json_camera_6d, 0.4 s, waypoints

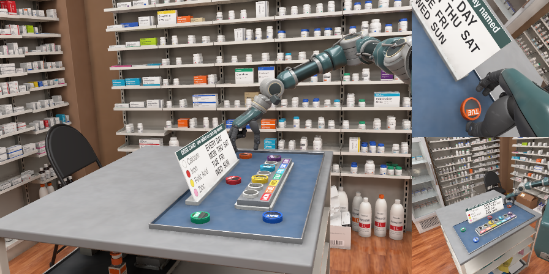R 136 35 1439, 6 97 22, -99 9 -13, 57, tips 15 10 125, 24 82 125, 6 82 125, -10 41 66, -21 39 59. Base. Camera 379, -5 -98 -21
{"arm": {"position": [0.136, 0.035, 1.439], "rotation": [0.142, 0.212, -0.967, -0.988, 0.092, -0.125], "gripper": 0.057, "thumb": [0.015, 0.010, 0.125], "index": [0.024, 0.082, 0.125], "middle": [0.006, 0.082, 0.125], "ring": [-0.010, 0.041, 0.066], "little": [-0.021, 0.039, 0.059]}, "base": [0.000, 0.000, 0.000]}

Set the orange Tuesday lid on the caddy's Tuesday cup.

{"arm": {"position": [0.137, 0.059, 1.445], "rotation": [0.133, 0.212, -0.968, -0.990, 0.081, -0.118], "gripper": 0.057, "thumb": [0.015, 0.010, 0.125], "index": [0.024, 0.082, 0.125], "middle": [0.006, 0.083, 0.125], "ring": [-0.010, 0.041, 0.066], "little": [-0.021, 0.039, 0.059]}, "base": [0.000, 0.000, 0.000]}
